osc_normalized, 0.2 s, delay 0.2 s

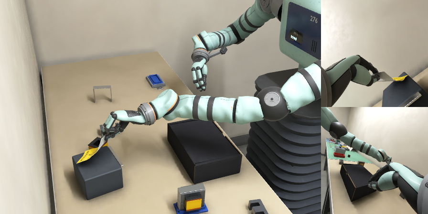R 361 -134 945, 0 61 -79, 76 51 40, 0, tips 13 36 105, 18 44 105, 4 41 105. L 737 53 947, 69 12 -71, -70 -12 -71, 0, tips 12 -38 102, 17 -43 104, 5 -37 53. Base. Camera 843 881 1542, -26 -81 -52, -95 31 -1

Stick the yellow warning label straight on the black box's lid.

[0.000, 0.000, 0.000, 0.000, 0.000, 0.000, 1.00, 0.000, 0.000, 0.000, 0.000, 0.000, 0.000, 0.000, 0.000, 0.000, 0.036, 0.007, 0.128, 0.000, 0.000, 0.000, 1.00, 0.006, -0.010, -0.002, 0.004, -0.007, -0.001, 0.000, 0.000, 0.000, 0.000, 0.000, 0.000]
